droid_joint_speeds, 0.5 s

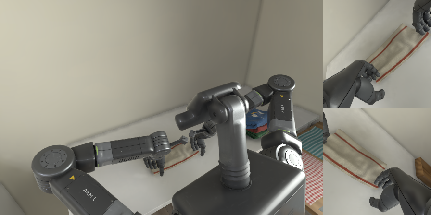R joints 143 55 -121 143 74 -75 94, 400 -190 41, -15 1 -99, 98 -10 -15, 36, tips 15 21 124, 21 73 126, 4 72 125, -13 73 122, -28 75 109. L joints 124 26 -99 129 73 -79 93, 415 22 43, -15 3 -99, -96 21 16, 36, tips 15 -21 124, 21 -73 126, 4 -72 125, -12 -73 122, -28 -75 109. Torso joints 116. Base. Camera -58 285 675, 73 -45 -51, -55 -84 -5

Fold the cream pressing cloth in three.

[-0.05, -0.25, 0.05, -0.02, -0.18, -0.19, 0.50, 0.62, 0.000, 0.000, 0.000, 0.000, 0.000, 0.000, 0.000, 0.000, 0.000, 0.000, 0.000, 0.000, 0.000, 0.000, 0.000, -0.04, 0.07, 0.00, 0.01, -0.27, 0.25, -0.36, 0.62, 0.000, 0.000, 0.000, 0.000, 0.000, 0.000, 0.000, 0.000, 0.000, 0.000, 0.000, 0.000, 0.000, 0.000, 0.000, 0.000, 0.000, 0.000, 0.000]
